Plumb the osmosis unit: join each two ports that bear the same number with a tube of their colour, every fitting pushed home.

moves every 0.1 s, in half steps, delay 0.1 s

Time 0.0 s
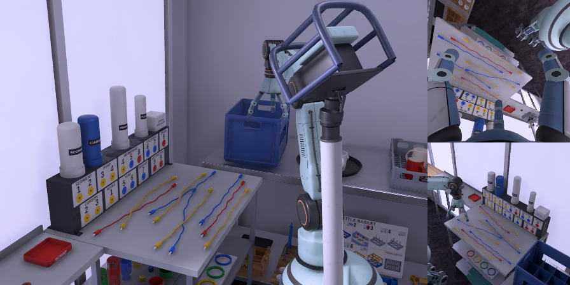C520 R558620654500600500471500404142t500418647i571541647m429541647e575578571

hold
B501499500
B502496499
B504492499
B506487499
B508483498
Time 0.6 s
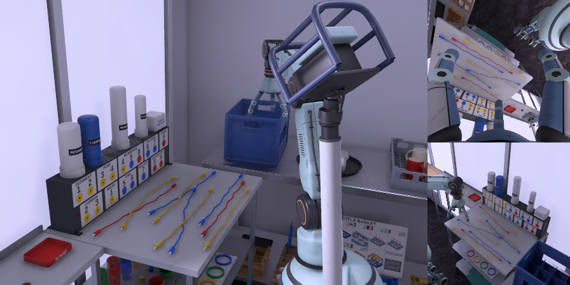C520 R558619656500600500471500404142t500418647i571541647m429541647e574578573

B510479497
B511476497
B512473497
B514470496
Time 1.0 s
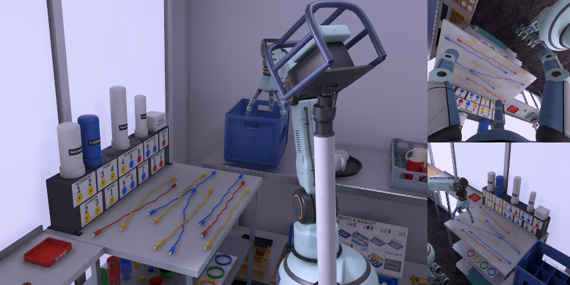C520 R557620666500600500470500405142t500418647i571541647m429541647e573578583

B515468496
B516466496
B517464495
B518464495
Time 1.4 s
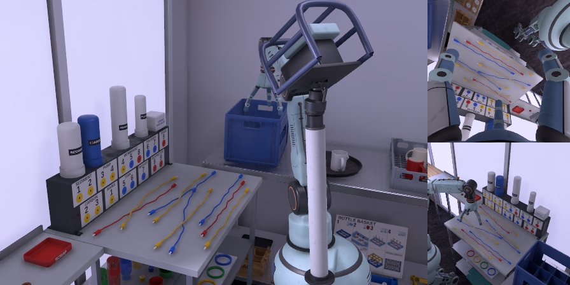C520 R556620682500600500469500405142t500418647i571541647m429541647e571578598

B518463495
B517463495
B517462495
B517463496
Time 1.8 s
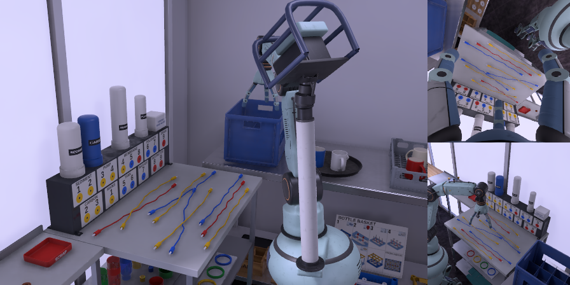C520 R555620700500600500467500405142t500418647i571541647m429541647e569578617

B517465496
B516467496
B515469496
B513471496
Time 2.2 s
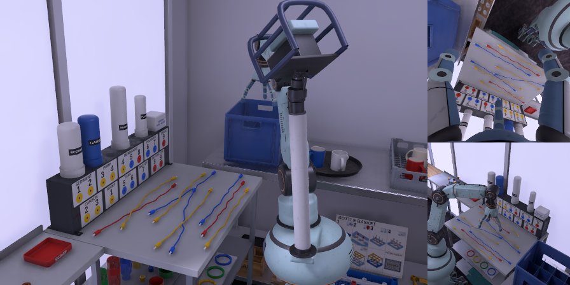C520 R554620718500600500466500406142t500418647i571541647m429541647e567578634

B512474496
B511477497
B509481498
B507485498
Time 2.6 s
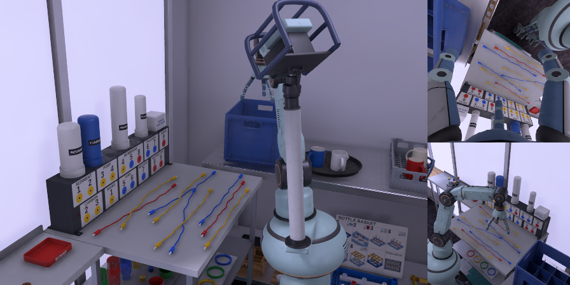C520 R555620731500600500465500406142t500418647i571541647m429541647e566578647

B505489499
B504493499
hold
hold
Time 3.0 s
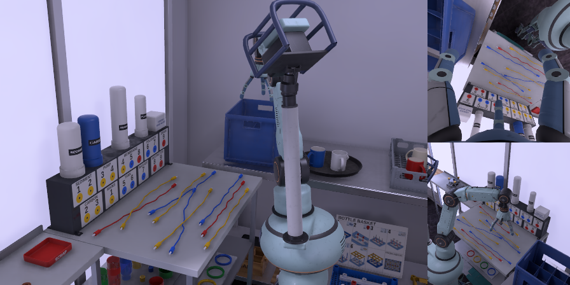C520 R554620737500600500465500406142t500418647i571541647m429541647e566578653

hold
hold
hold
hold
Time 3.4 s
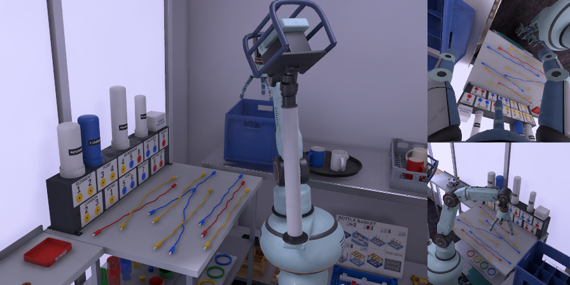C520 R554620737500600500465500406142t500418647i571541647m429541647e566578653

hold
hold
Rt500505500i495497500m505497500
Rt500518505i482489505m518489505
Rt500541507i473484506m527484506
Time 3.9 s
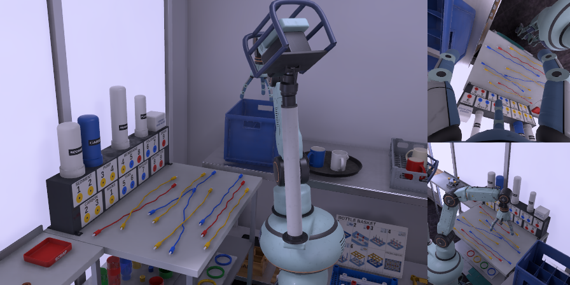C520 R554620737500600500465500406141t500421647i568539647m432539647e566578653

Rt500541505i473484504m527484504
Rt500544498i473485501m527485501
Rt500546486i473485497m527485497
Rt500543480i477487495m523487495
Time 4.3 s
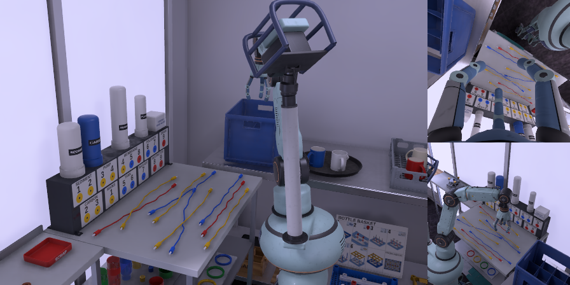C520 R554620737500600500465500406060t500471652i537521652m463521652e566578653

Rt500539471i484491495m516491495
Rt500531466
Rt500523472
Rt500513482
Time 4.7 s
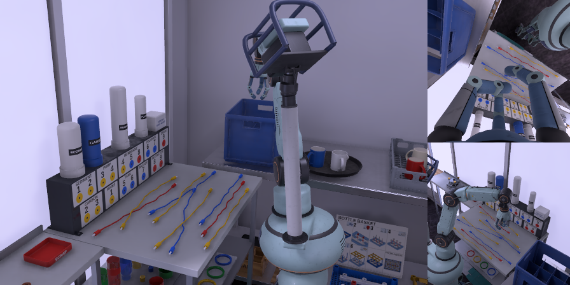C520 R554620737500600500465500406024t500520617i518510647m482510647e566578653

Rt500505490
R495502497
R477516481t500500496
R454532463498498500500t500499497
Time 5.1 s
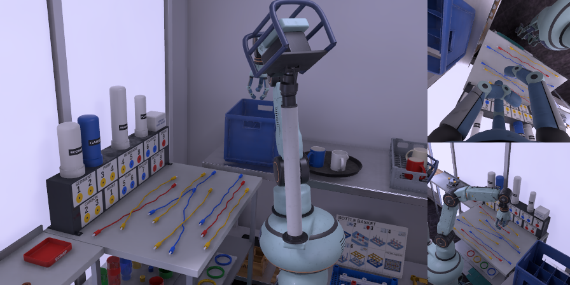C520 R553620736500600500465500406029t500529603i517510647m483510647e566578653

R433546444494498501500
R419558432492496503500
R412562429492496503500
R410562429490496503500
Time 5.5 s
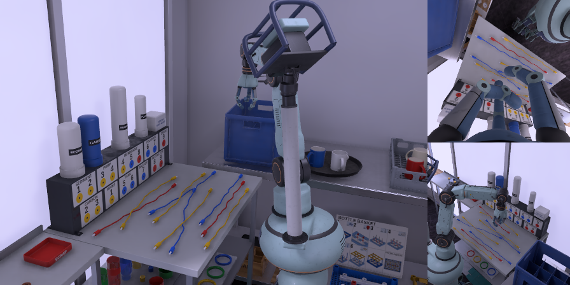C520 R538631723499600496467496406029t500528601i517510647m483510647e565576644

R410562429489496506500t500500501
R410562429491496505500
R412560429490496503500
R410562429490496503500t500501501
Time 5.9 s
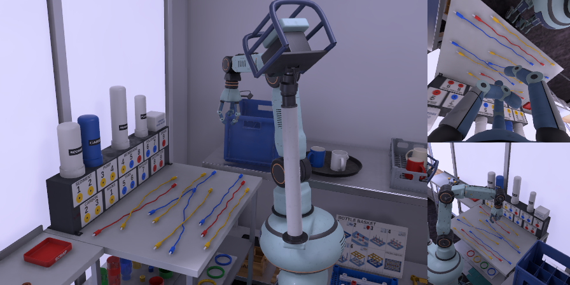C520 R518645707497599490470489405029t500528601i517510647m483510647e565576640

R410562431491496505500
R410562429489494506500
R410562429488496504500
R410562429490496503500
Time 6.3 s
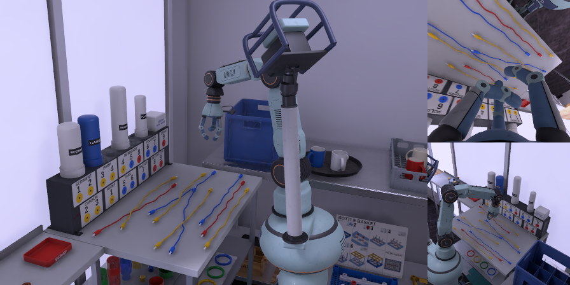C520 R498659692496598482474482405029t500529602i517510647m483510647e561577642

R410562429491496505500
R408564429489496506500
R408564429488496504500
R408562429490496503500
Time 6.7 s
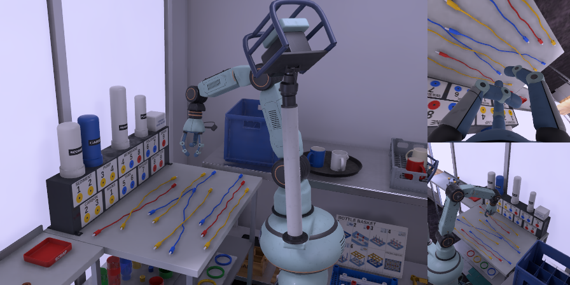C520 R478673676495597475477475406029t500529602i517510647m483510647e551580646

R408562429490496503500
R410562429488496504500
R408564429488496504500
R406564429491496505500
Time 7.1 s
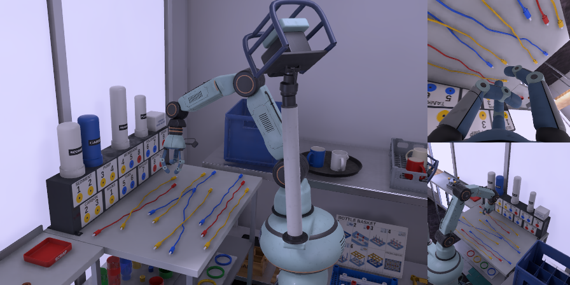C520 R458686660495595468481467407029t500529602i517510647m483510647e535587649

R406564429491496505500
R408562429488496504500
R408562429488496504500
R408564431490496503500
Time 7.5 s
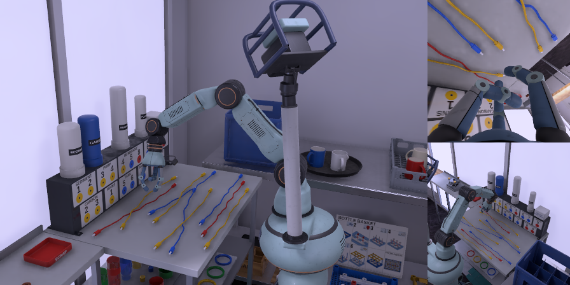C520 R438700644494592461485461409029t500529602i517510647m483510647e518599648

R413562434490498503500
R417558436490498503500
R429548446492498503500
R445538460494498503500
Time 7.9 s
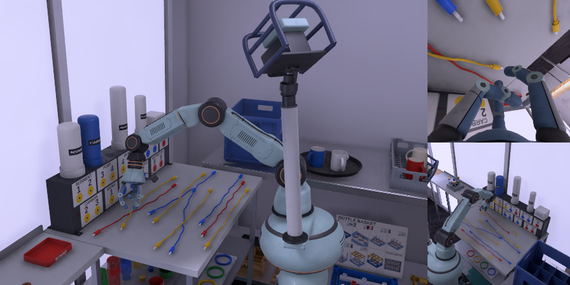C520 R420713629495589455488455412029t500529602i517510647m483510647e502616645

R471520480
R489506496
hold
hold
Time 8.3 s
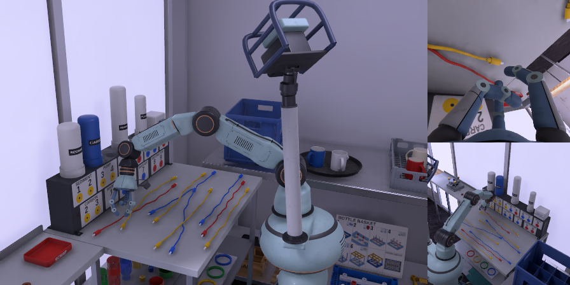C520 R414717625494588454489453412029t500529602i517510647m483510647e496625643

hold
R500514500
R502528498
R501536496
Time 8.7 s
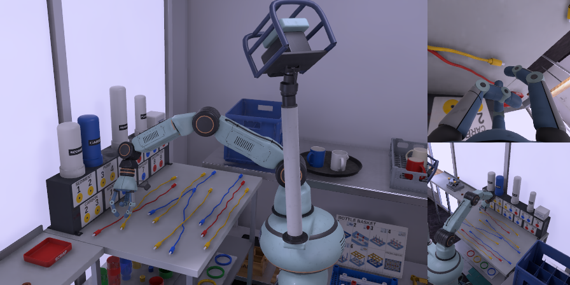C520 R414719625494588454489453412029t500529602i517510647m483510647e496625643

R501538496
R502536498
R502532500
R500524500
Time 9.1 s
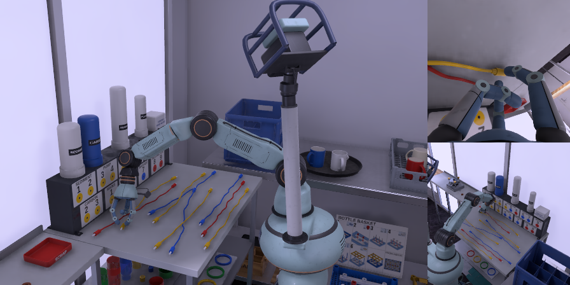C520 R414727624494588453489453412029t500529602i517510647m483510647e494629643

R500518500
hold
Ri499499500m500499500
Ri499498500m501498500
Ri499497500m501497500
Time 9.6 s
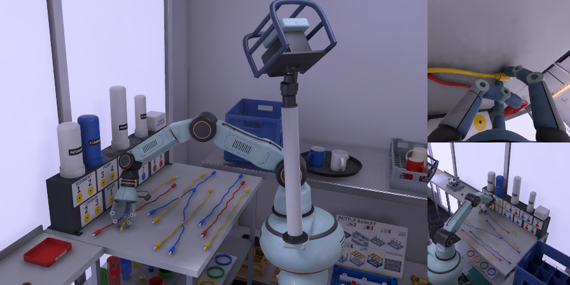C520 R414729625494588453489453413030t500529602i517511647m483510647e493631643

Ri498496500
Ri498495500m501496500
Ri498495499
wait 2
R500502500
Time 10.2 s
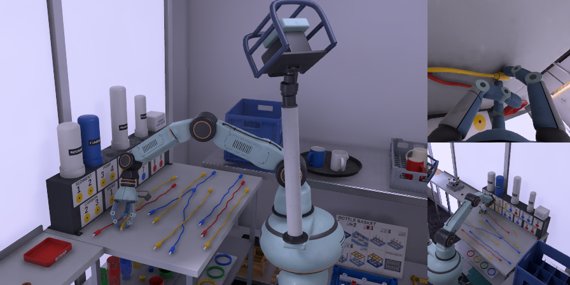C520 R414729624494588453489453413028t500529602i516509647m483509647e493631643

R500498500
Ri501502500m500501499
R500498500i502505500m499503499
Ri502504500
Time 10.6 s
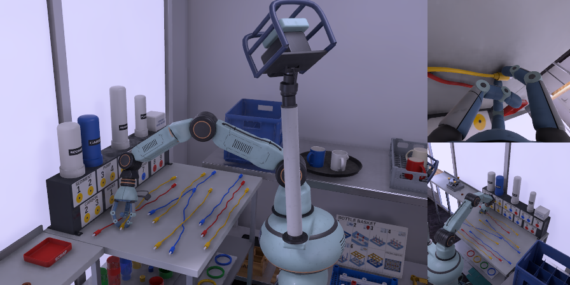C520 R414729624494588453489453412026t500529602i515506646m484507647e493630643

Ri501501500m499501500
hold
hold
Ri492495500m508495500
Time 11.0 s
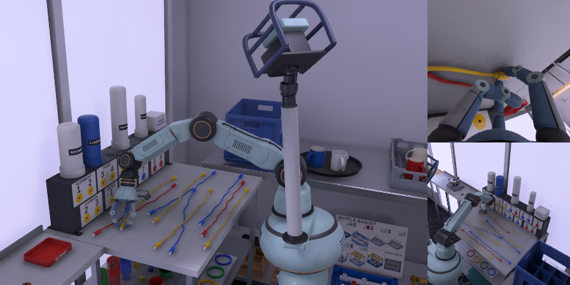C520 R414728624494588454489453412029t500529602i517510646m483510646e493630643

Ri484490493m516491494
Ri483490493m517490493
Ri481489488m519489488
Ri479492487m521492487
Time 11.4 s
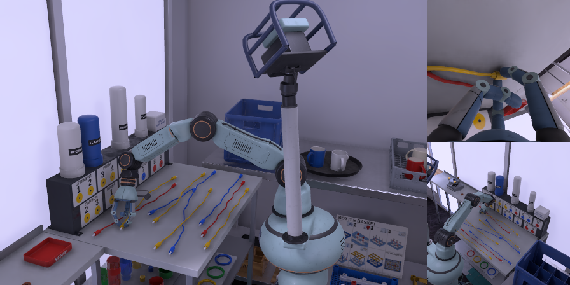C520 R414728624494588454489453412020t500529602i512503646m488503646e493630643

Ri479495487
Rm520497489
Ri480497489
hold
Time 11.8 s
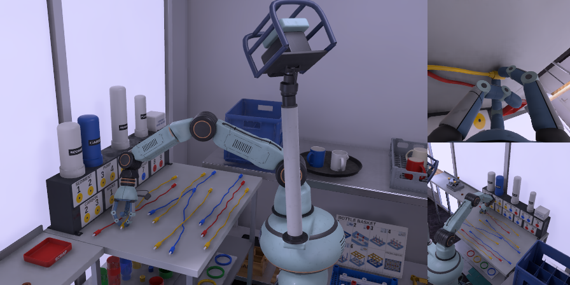C520 R414728624494588453489453412018t500529602i512501644m488501644e493630643

hold
R500498500
R500492500
R495478497500502500500
R493464493500506500500
R490464489500524502500
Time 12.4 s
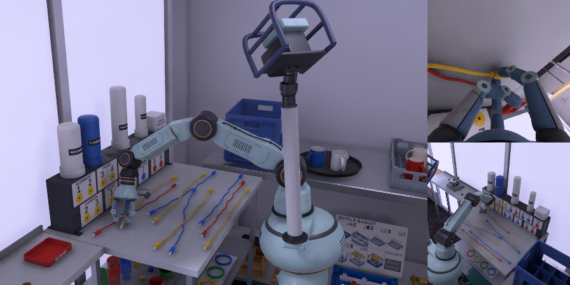C520 R414726624494588454488453413018t500529602i512501644m488501644e494629643

R488474488501544504500
R486480486503556506500
R483482482503562506500
R483486480503562506500
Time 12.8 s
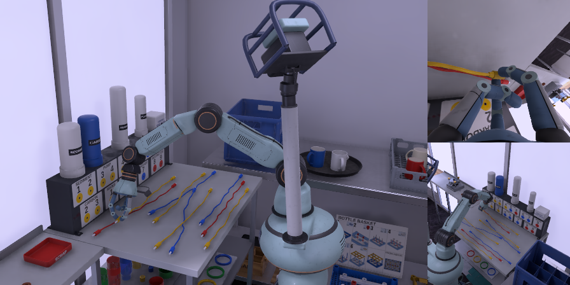C520 R411720622478588458464453419018t500529602i512500644m488501644e499619640

R481488481505562505500
R479492479507562505500
R479494479505562503500
R479496479505560503500
